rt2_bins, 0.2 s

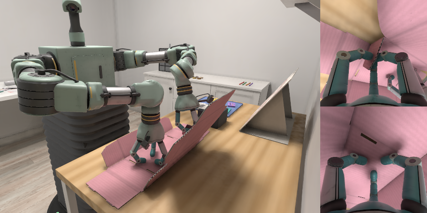R 516 -62 2, 0 0 -100, -100 -1 0, 35, tips 0 -25 133, 23 13 132, -22 13 133. L 568 115 59, 29 -10 -95, 83 -47 30, 0, tips 0 7 133, 12 -3 132, -5 -2 133. Base. Camera 879 -479 396, -58 74 -33, 79 62 1

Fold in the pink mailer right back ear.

0 128 128 128 128 128 128 181 128 128 128 127 128 128 128 128 128 120 128 124 129 105 128 255 128 128 128 128 128 128 128 128 128 128 128 128
